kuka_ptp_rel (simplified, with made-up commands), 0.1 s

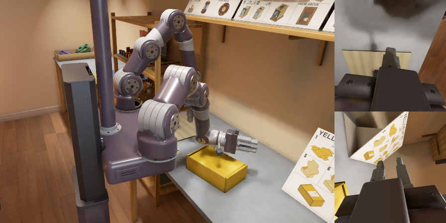R joints -39 58 53 49 84 -88 -111, 530 -94 172, 71 -71 0, 0 1 100, 28. L joints 5 35 1 129 0 16 -95, 381 220 182, 1 0 -100, -100 -1 -1, 0. Torso joints 793. Base. Camera -185 -860 756, 35 85 -40, 93 -37 2

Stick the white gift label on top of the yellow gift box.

R: PTP_REL {A1 -0.05, A2 0.01, A3 -0.04, A4 0.01, A5 0.04, A6 -0.03, A7 -0.02}
L: PTP_REL {A1 0.07, A2 -0.01, A3 0.01, A4 0.02, A5 0.07, A6 -0.03, A7 -0.14}
L: GRIP(0.5)
SET_base({forward -0.3, left 1.6, turn_left 0.01})
